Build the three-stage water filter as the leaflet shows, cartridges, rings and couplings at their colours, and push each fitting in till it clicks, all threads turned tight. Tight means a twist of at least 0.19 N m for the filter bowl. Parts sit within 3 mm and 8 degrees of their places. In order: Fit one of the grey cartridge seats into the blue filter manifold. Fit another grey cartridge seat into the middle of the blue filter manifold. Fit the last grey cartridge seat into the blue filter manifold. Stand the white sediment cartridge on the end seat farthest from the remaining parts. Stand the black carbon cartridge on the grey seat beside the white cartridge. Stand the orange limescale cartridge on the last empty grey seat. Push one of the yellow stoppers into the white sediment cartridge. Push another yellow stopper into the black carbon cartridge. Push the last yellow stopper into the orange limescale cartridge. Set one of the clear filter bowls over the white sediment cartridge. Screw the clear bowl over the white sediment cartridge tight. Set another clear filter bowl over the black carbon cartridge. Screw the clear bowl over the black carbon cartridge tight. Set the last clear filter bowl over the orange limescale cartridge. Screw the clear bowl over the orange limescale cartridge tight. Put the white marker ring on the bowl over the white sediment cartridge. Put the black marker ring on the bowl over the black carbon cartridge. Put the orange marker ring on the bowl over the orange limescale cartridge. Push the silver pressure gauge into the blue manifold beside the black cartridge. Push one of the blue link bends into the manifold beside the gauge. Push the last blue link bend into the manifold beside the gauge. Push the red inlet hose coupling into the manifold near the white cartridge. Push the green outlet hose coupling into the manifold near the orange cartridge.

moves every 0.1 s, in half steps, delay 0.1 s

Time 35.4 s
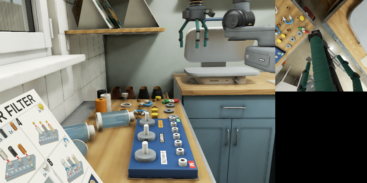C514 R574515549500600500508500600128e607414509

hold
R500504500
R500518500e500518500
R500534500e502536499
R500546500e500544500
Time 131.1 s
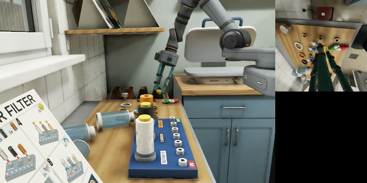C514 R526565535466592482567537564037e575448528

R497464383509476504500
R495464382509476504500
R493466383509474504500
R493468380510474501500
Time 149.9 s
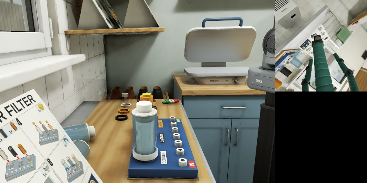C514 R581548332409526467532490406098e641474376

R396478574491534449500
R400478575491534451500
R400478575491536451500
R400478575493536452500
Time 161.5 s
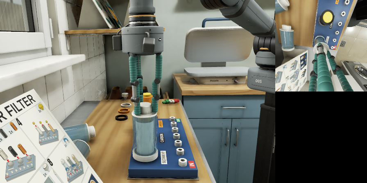C514 R503543390500600500572500569038e556470414

R506500502502606500500
R506500502502606500500
R506500502502606500500
R506500502502606500500e503522490
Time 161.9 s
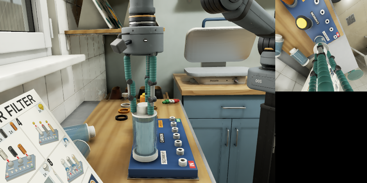C514 R503543390500600500600500499038e557473413

R506500502500608500500
R506500502500606500500
R504500500500606500500
R504500500500606500500
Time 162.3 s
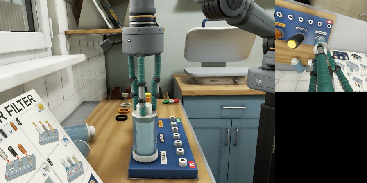C514 R503543390500600500570500428038e557477411

R504500500500598500500e498526494
R504500500500564500500
hold
hold
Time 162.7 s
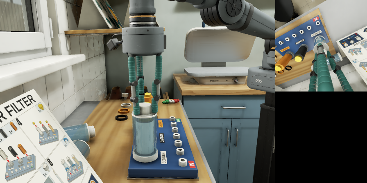C514 R503543390500600501521501402038e557482411

hold
R502500500500496500511
R500500498500484500500
R500500498500446500500
R498500500500410500500
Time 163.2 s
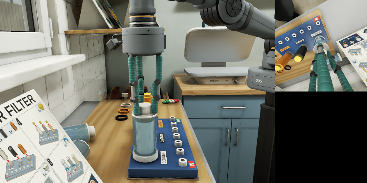C514 R503543390500600501531501405046e557481411

R498500500500392500500
R498500500500390500500
R500500500500388500500
R500498500500390500500
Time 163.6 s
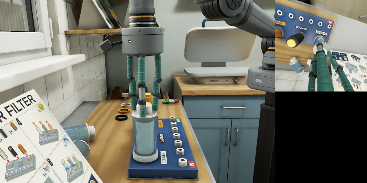C514 R503543390500600501590500456049e557476412

R500498500500390500500
R500500500500390500500
R500500500500388498500
R500500500500388498500
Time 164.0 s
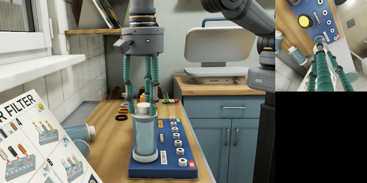C514 R503543390500600501596500527049e557472413

R498500502498390500500e498490508
R500500500498390500500
R502498500500390500500
R500498500500390500500
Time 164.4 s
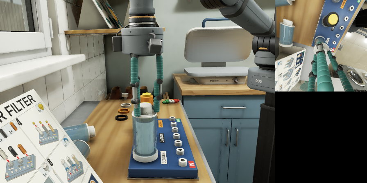C514 R503543390500600501535499594049e556469415

R498500500500388498500
R500500500500388498500
R500500500500388500500
R500500500500390500500
